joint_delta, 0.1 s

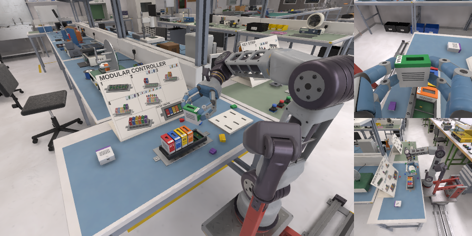R joints 15 -12 117 55 108 -27, 564 135 180, -23 86 -45, 97 24 -2, 51, tips 18 -34 146, 18 34 146, -18 34 146, -18 -33 146. Torso joints 111. Base. Camera 137 493 520, 69 -46 -55, -57 -82 -4

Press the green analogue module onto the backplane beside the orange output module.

R598535597570463411485t500527491i500461485m500460485r500539485 B500500500
